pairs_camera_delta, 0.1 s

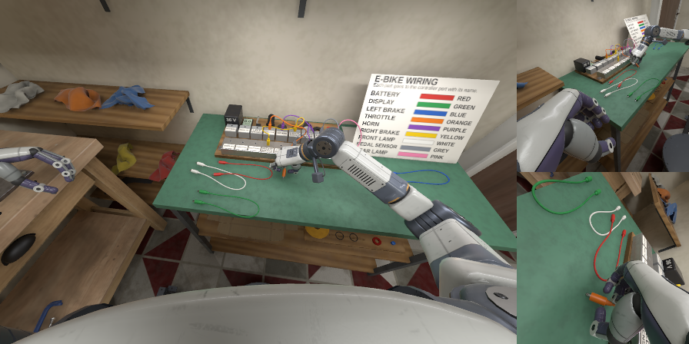R 100 -2 666, 4 42 90, -98 -15 11, 13, tips 17 27 106, 18 67 108, 7 44 74, -10 40 66, -22 39 60. L -495 27 428, 50 69 52, -61 71 -36, 24, tips 15 -28 124, 21 -66 125, 4 -66 125, -12 -67 122, -27 -69 109. Base. Camera 537, 0 -61 -79

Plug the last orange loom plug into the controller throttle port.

R: position x=+0 y=+2 z=+2 rotation rx=+0.1 ry=+0.0 rz=+0.0 grip=+1 thumb thumb_x=-1 thumb_y=+0 thumb_z=+0 index index_x=+0 index_y=+0 index_z=+0 middle middle_x=+0 middle_y=+0 middle_z=+0 ring ring_x=+0 ring_y=+0 ring_z=+0 little little_x=+0 little_y=+0 little_z=+0 | L: position x=+0 y=+0 z=+0 grip=-1 thumb thumb_x=+0 thumb_y=+0 thumb_z=+0 index index_x=+0 index_y=+0 index_z=-1 middle middle_x=+0 middle_y=+1 middle_z=+0 ring ring_x=+0 ring_y=+0 ring_z=+0 little little_x=+0 little_y=+0 little_z=+0 | base forward=+0 left=+0 turn_left=+0.0
